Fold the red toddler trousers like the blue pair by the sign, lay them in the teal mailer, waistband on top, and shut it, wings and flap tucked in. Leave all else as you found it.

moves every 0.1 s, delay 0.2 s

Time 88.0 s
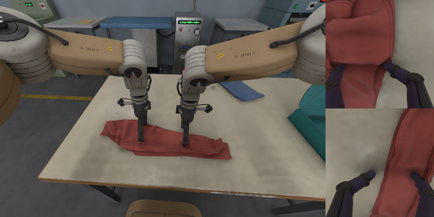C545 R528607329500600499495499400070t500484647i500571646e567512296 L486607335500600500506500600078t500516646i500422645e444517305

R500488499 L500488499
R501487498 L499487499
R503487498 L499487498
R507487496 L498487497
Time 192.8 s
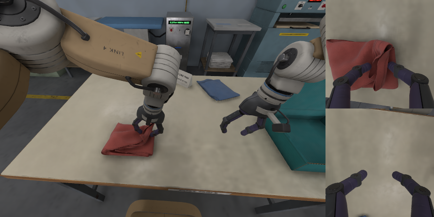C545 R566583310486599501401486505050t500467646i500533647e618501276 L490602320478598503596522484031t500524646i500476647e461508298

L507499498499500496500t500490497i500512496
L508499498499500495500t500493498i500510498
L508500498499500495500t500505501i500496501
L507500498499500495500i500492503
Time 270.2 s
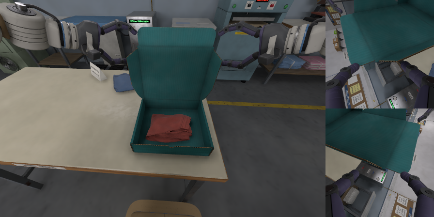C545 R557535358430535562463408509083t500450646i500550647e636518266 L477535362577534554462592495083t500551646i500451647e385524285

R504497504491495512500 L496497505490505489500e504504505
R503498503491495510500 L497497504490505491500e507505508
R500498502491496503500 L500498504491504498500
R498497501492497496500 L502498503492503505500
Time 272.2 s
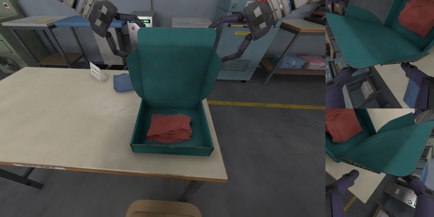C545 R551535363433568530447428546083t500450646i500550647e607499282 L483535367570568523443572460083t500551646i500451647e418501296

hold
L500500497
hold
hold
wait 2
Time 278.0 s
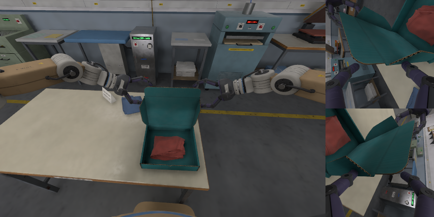C545 R548589364420552531466419548086t500448646i500550647e622536287 L485589367579557524455579459084t500552646i500451647e401538301

R496499498503500504500 L505499496502500495500t500495500
R496498498503499504500t500504500 L505499496502500496500
hold
L504498498t500495501
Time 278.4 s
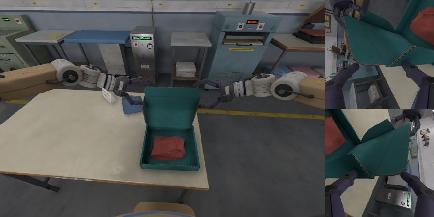C545 R548589363417546532471416545085t500449646i500550647e623539286 L486589367582552524459583461084t500552646i500451647e400541300

Rt500504501 L504498498500500498500
Rt500505501
Lt500494501
hold
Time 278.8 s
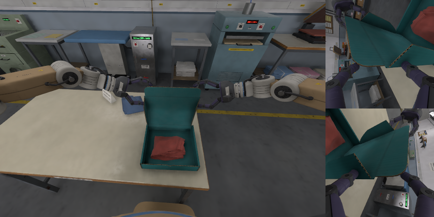C545 R548589363416544532471415543084t500449646i500550647e623540285 L486589367583550524460584462084t500552646i500451647e400542299

R496498498501500502500t500507500i500496500 L504498497501500498500t500492500i500505500
R496498495506499502500t500505500 L503498494505501497500t500494500
R496498491511498502500 L503498491510502497500
R496498489513498501500t500504500i500496500 L503498488513503497500
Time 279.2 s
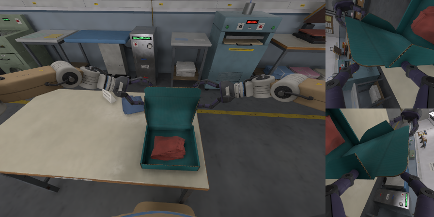C545 R548589363416544532472414543083t500449646i500549647e623540285 L486589366583550524460584462083t500551646i500451647e399542299

R497499489513498501500 L503498488514503497500t500499500
R497500489513498501500 L502500489514503497500t500493500i500509499
R497500490513498501500i500496500 L502501489513503498500t500485499i500520497
R497501490513497501500t500512500i500483498 L502501490513502498500t500477498i500529494
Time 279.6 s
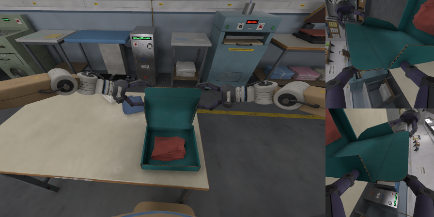C545 R547589360415538537471408528077t500451646i500545647e627542282 L486589363585544529461589478078t500550646i500456647e394544296

R497502490513497501500t500521498i500471494e501506498 L502500490513502499500t500496501i500493501
R497502490513498500500t500524498i500471494e501506498 L503500490513503499500i500483502
R496501491512498500500t500517499i500486498 L503501490512503499500i500476503
R497500494508498501500t500509499i500499500 L503502493508502499500t500501500i500490500
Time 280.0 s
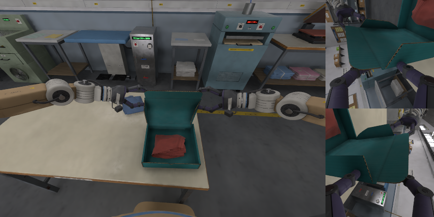C545 R548590357414532540470405510063t500455646i500534646e630545279 L485590360586539534460592496051t500541646i500474644e390547292

R497498497505499501500t500503500i500505501 Lt500499500i500499500
Rt500501500i500508501
R497498499t500499500i500509501 L502499499t500498500i500502500
Rt500498501i500508501 Lt500497500
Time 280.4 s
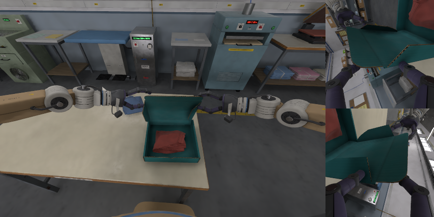C545 R547591355414528542469405500049t500462645i500528645e631546277 L486591358587535536460591508076t500546646i500454647e389549291

Rt500507500i500497500
Rt500504500i500498500 Lt500496500
Rt500499500i500505500
Lt500495500
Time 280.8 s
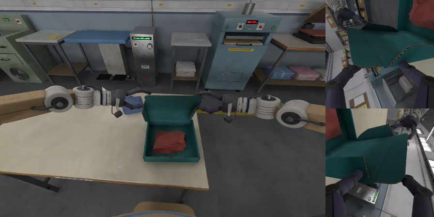C545 R547591355414528543469405499061t500458646i500536646e631546277 L486591358587535536460591508075t500547646i500455647e389549291

R497499496503499500500 L502499496502501499500t500494500i500505500
R497501493507498500500t500504500i500499500 L502500492507502499500
R497503490511498499500t500506500i500491499 L502501489511502500500t500495500
R497503489512498498500t500513499i500481497 L502502489512502501500t500495500i500503500
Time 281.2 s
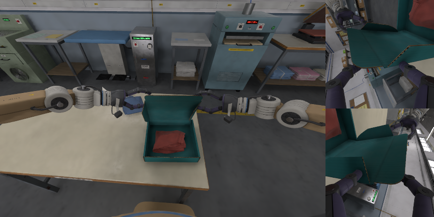C545 R547591354414527543469405498066t500457646i500540647e632546277 L486591358587535536460591509074t500547646i500456647e389549291

R497503489513498498500t500520497i500471493 L502503489512503501500
R497503490513498498500i500474494 L502503490512503501500t500499500i500501500
R497504490513498498500t500516498i500484497 L502503490512503501500t500493500i500510499
R499505491512498497500t500502501i500501501 L500503491511502502500t500487499i500521496e499503498
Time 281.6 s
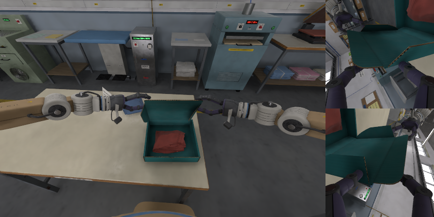C545 R547592351414524545466407484056t500460646i500533646e633548275 L486592354587531538459588524068t500546646i500460647e386551288

R500504492510499498500t500494502i500510503 L499503492509501502500t500497500i500499500e499500499
R500501495506499499500t500488503i500521504 Lt500501500e500500500
Rt500489501i500523502
Ri500521501
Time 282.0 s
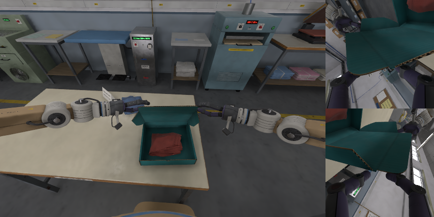C545 R547594348413519546464413468032t500473645i500522644e634551273 L486594351588527540457582539045t500535645i500474645e385553287

Ri500508500 Li500497500
Ri500499500
Ri500494500
R500496498499500500500
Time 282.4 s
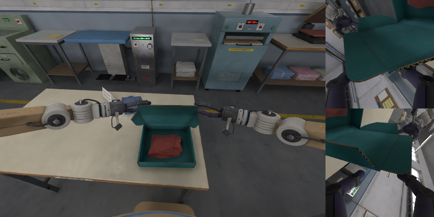C545 R547595348413518546464413466064t500462646i500543647e634551273 L486594351588527540457581540061t500540646i500462647e385553287

R501492497496500499500
R501489497494500498500
R501487497493500498500
R501486496492501497500
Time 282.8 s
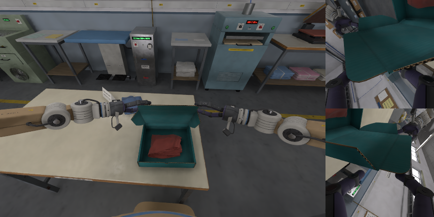C545 R547594347413519546464413467061t500462646i500539647e634550273 L486594351588527540457581540063t500540646i500461647e385553287

R502486496491501497500
R501487496490500497500
R501487496490500497500
R500489496489500497500 Li500500499
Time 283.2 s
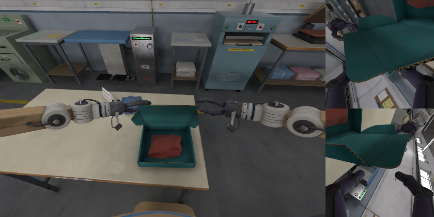C545 R547589346415528544460411479060t500462646i500538647e636544271 L486594351588527540457581540063t500540646i500460647e385553287

R500491496489501497500
R499493495490503498500
R498495494491506500500
R498497494491508502500 Li500501500
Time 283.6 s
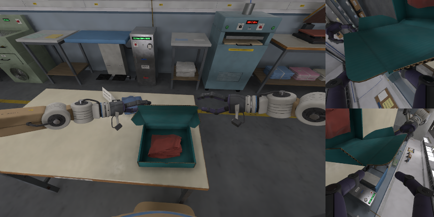C545 R548585345416538540456410493060t500462646i500538647e637538271 L486594351588527540457581539062t500540646i500461646e385553287

R498498493491509503500 Li500501501
R498498493491510503500
R497498493492510503500
R496498493492510503500
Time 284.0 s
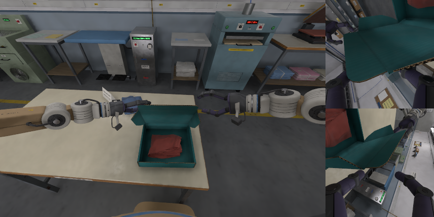C545 R547584343420542543458410510060t500462646i500538647e638537270 L486594351588527540457581540062t500540646i500461646e385553287

R496499494491509502500e499496502
R496498494491509502500e499495502
R496498495492510503500e499495502
R496499495493510503500
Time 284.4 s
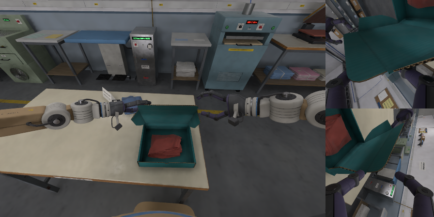C545 R546584341425545548464411527060t500462646i500538647e638537269 L486594351588527540457581539062t500540646i500461647e385553287

R494498496494510504500
R492499496494510504500
R490500497495511504500
R488500498496511504500
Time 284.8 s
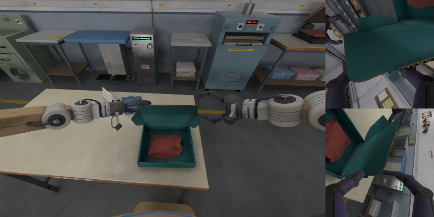C545 R544584340430547554473413541060t500462646i500538647e638536270 L486594351588527540457581539062t500540646i500461647e385553287

R486500498497510504500
R485501499497509504500
R485501500497508503500
R485501500497508503500
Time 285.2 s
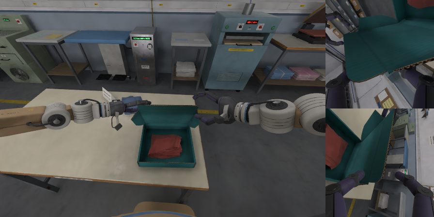C545 R540585339436547561486415550060t500462646i500538647e635537274 L486594351588527540457581539062t500540646i500461647e385553287

R485500499497508503500
R487500499497507503500
R488501500498506502500
R492500500499504502500
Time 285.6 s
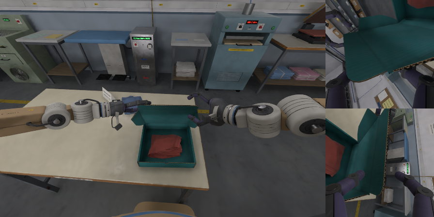C545 R534586340441547566496417555060t500462646i500538647e629537280 L486594351588527540457581539062t500540646i500461647e386553287

R496499499
hold
hold
Rt500501500i500499500 Li500501499
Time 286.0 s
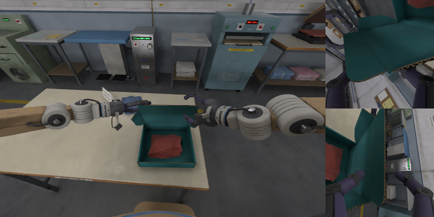C545 R530586340444547569502418557060t500462646i500538647e625538284 L486594351588527540457581539062t500540646i500461647e386553287

Rt500505500i500495500
hold
Rt500505500i500495500
Rt500505500i500495500
Ri500495500
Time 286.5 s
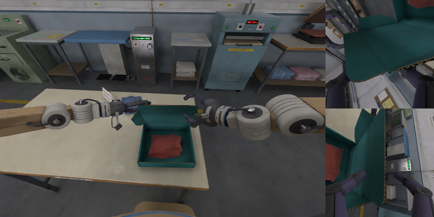C545 R530586340444547569501418557053t500465646i500535647e625538284 L486594351588527540457581539061t500540646i500462646e386553287

Rt500505500i500495500 Li500500501
Rt500504500i500495500
Rt500504500i500495500
Rt500504500i500495500
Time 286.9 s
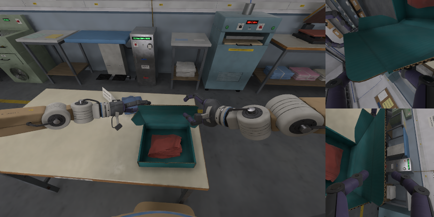C545 R530586340444547569501418557043t500470646i500530647e625538284 L486594351588527540457581539062t500540646i500461646e386553287

Rt500504500i500495500
Rt500504500i500495500
Rt500504500i500495500
Rt500504500i500495500
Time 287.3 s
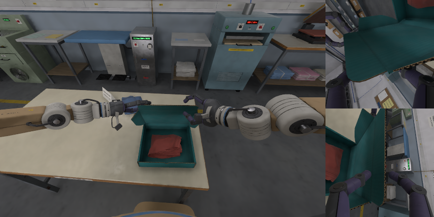C545 R530586340444547569501418557033t500475646i500525647e625538284 L486594351588527540457581539062t500540646i500461647e386553287

Rt500504500i500495500
Rt500504500i500495500
Rt500504500i500495500
Rt500504500i500495500
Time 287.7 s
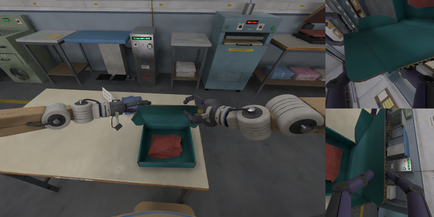C545 R530586340444547569501418557022t500480646i500519647e625538284 L486594351588527540457581539062t500540646i500461647e386553287

Rt500504500i500495500
Rt500504500i500495500
Rt500504501i500494500
Rt500504500i500500499
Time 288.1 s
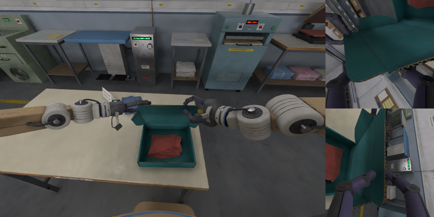C545 R530586340444547569501418557012t500485646i500514647e625538284 L486594351588527540457581539062t500540646i500461647e386553287

Rt500505500
Rt500506500i500501499
hold
Rt500501499i500497499
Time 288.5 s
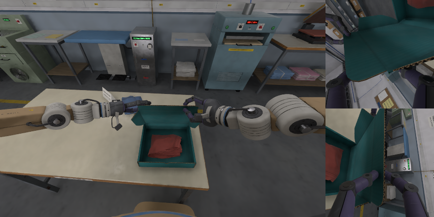C545 R530586340444547569501418557006t500490646i500512647e625538284 L486594351588527540457581540062t500540646i500461647e386553287

Rt500503497i500490496
Rt500507495i500484493
Rt500509495i500484493
Ri500486494
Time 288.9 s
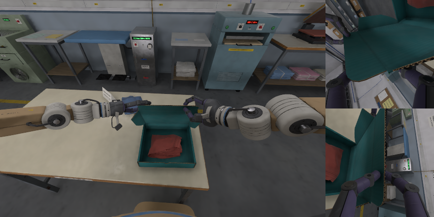C545 R530586340444547569501418557001t500493645i500511646e625538284 L486594351588527540457581539062t500540646i500461647e386553287

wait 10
R500500497502500500500 L499498499499500501500
R500501496503500500500 L497498500498501502500
R501501496504500500500e501507498 L496499501497501503500
R500501496505500500500 L496499501497501503500
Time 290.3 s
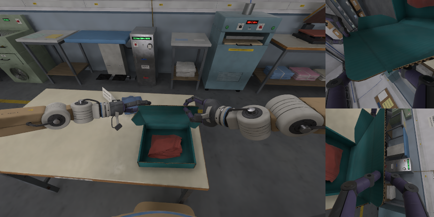C545 R530586340444546569501417556000t500494644i500510646e625538284 L486594351587527540457581539062t500540646i500461647e386552287

R500502496506500500500 L497499501497502503500
R500503495507500500500 L496499501496502504500
R500503495507500500500 L496499501496502504500
R500504495507500499500t500507497 L496499501496502504500
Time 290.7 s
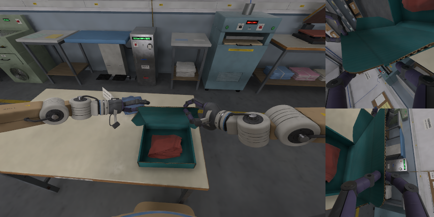C545 R530587339444542572501414551000t500494644i500510646e626543283 L484595351587532537454581536062t500540646i500461647e386550288

R500505496508500499500 L496499501495502505500
R500505496508500500500 L495500501495502505500
R500506496508500500500t500505498i500484493 L495500501495502505500
R501507497509500500500 L495500501495502505500
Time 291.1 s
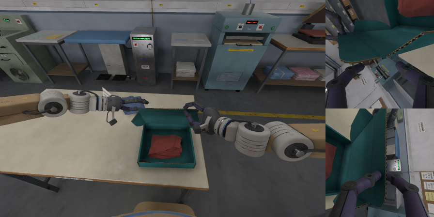C545 R530588337444535575501409542000t500495644i500512646e627552281 L482595352586540533450580532062t500540646i500461647e386547289

R501507498509500500500 L495500501494503505500
R501508498509501499500t500503499 L496500501494503505500
R501509499509501499500 L496501501494502506500
R501509499509501499500t500501500i500481491 L497501501494502506500
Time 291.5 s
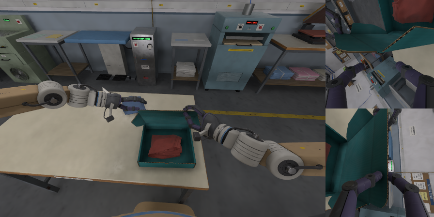C545 R530590336444526578501405532000t500497643i500513647e627562278 L480596353584548526446579528062t500540646i500461647e388543291

R501509499509501500500 L497500501495502505500
R501510499510501500500 L497500500494502505500
R501510500510500499500 L497500500493501504500
R501509500510500499500e492513498 L498501499493499503500
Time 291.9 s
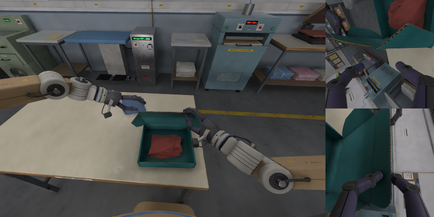C545 R530592336444516581501402520001t500498643i500515647e624571275 L478597354581556519441577523062t500540646i500461647e391540294

R500507499509501500500 L498501499493498502500
R500507498509501500500 L497501498493497501500
R500508499509500499500 L497502498493497501500
R500509501509500499500t500501500i500479490 L497503497493497501500
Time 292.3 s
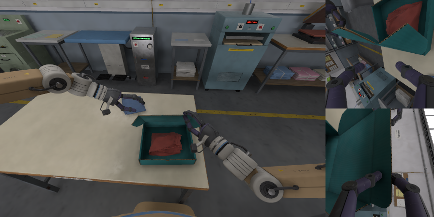C545 R530595336445505583501400507001t500496643i500514647e621577272 L477598354578561514437577515062t500540646i500461647e393538296

R500509502508500499500 L498503498493498501500
R500509502508500499500t500499501 L498503498493497501500
R500508502508500499500 L498503497493497501500
R500508501508500499500 L498502496493497501500
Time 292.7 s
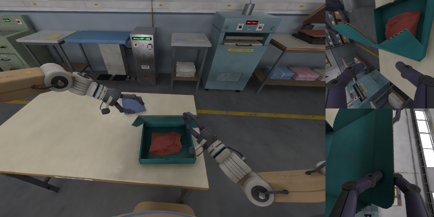C545 R530597336445495583500400495003t500497643i500516647e619581271 L475599353577563511436577504062t500540646i500461647e394538297

R500508501508500499500 L498502496494498501500
R500508502507501499500 L499502497494498501500
R501507502506501499500 L499503497494498501500
R501507502506500500500 L499503497495498500500
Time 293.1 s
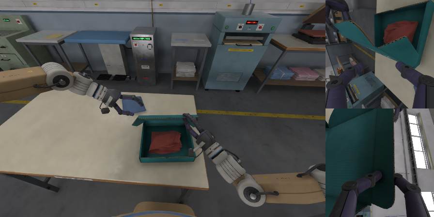C545 R530599337444486582500401483003t500496644i500516647e616585270 L474601352576565508435576494062t500540646i500461647e395538298

R501507502506500500500 L499502497496498500500
R501506502505500499500t500501500i500478490 L500501497496498501500
R500505502504500499500 L500501497496499501500
R501505502504500499500 L500501497496499500500
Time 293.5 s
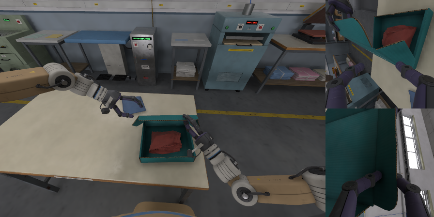C545 R530601338445478580500403474002t500496644i500515646e613588270 L474602351575566505435575486062t500540646i500461647e396539298

R501505502
R501504501
R501503500500500500500 L501499499
hold
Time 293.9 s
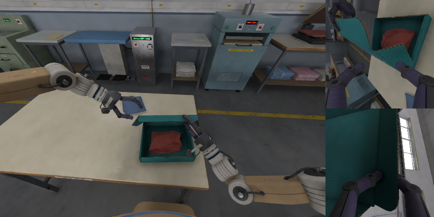C545 R530602339444475579499405469001t500497644i500515646e611589270 L474603350575566503435574481062t500540646i500461647e397539299

hold
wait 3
L501498500
hold
hold
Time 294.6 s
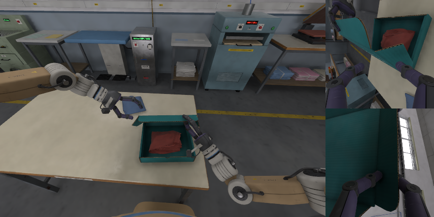C545 R530602339444474579500405469001t500497644i500515646e611589270 L474603350575566503435574482062t500540646i500461647e397539299

hold
R501500500t500506497i500468482 L501499500
R501497499t500514493i500459473 L500498501499500501500
R500495499t500515492i500459472 L500498502
R500493499t500516491i500460473 L500497502498500500500
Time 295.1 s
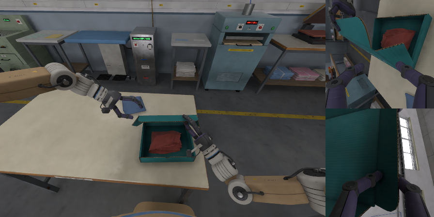C545 R530602339444475579499405469001t500497644i500514646e611589270 L474603351575566503435574482062t500540646i500461647e397539299

R500491498t500517490 L500497501
R500490498i500462474e501495505 L499497501499499500500
R500491499 L499497502498499500500
R500493501 L500497503498499500500
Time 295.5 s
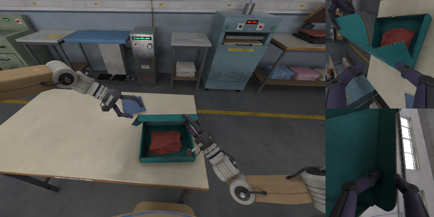C545 R530600338445476580499405470000t500495644i500511646e612588269 L473603352575566501435573480062t500540646i500461647e398538299

R501495501 L501498503498499500500
R501495502 L500497503498500500500
R500495503 L499497503498500500500
R500495504 L500497503498499500500
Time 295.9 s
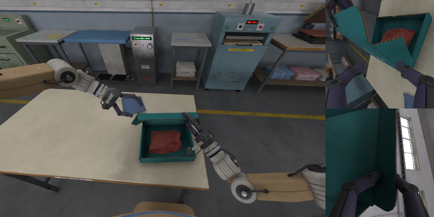C545 R530597339444476580499405470000t500495644i500511646e613586271 L473602353575566500436573477062t500540646i500461647e400538300

R500495505 L500498503498499500500
R500495506 L499497504498499500500
R500494507 L500497504498500500500
R501494508 L500497503498500501500
